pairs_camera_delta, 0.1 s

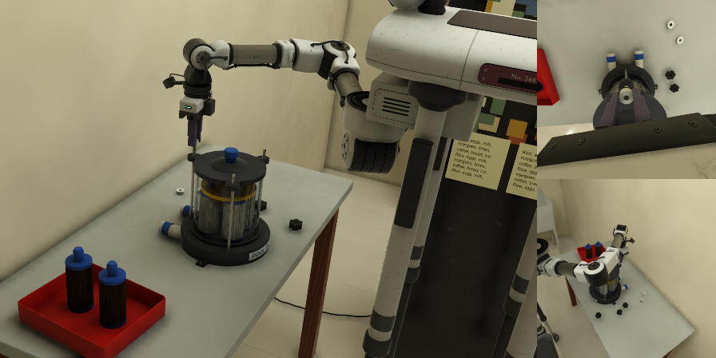R -190 -102 1571, -10 89 45, 26 -41 87, 21. Base. Camera 880, 9 -90 -43

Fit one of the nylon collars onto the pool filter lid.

position x=+0 y=+2 z=+1 grip=-21
